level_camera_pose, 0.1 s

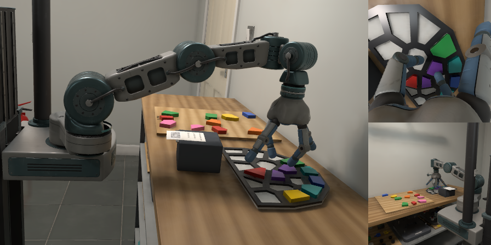R 286 313 905, 0 100 -1, 56 -1 -83, 42, tips 0 -31 157, 121 0 141, 0 30 158, -120 0 142. Base. Camera 359, 2 26 97, 100 -9 0
R572578476500600499556499417042t500500500i500500500m500500500r500500500 B500500500

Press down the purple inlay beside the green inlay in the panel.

R570579478500600499556499417042i502500498m500499500r497500497
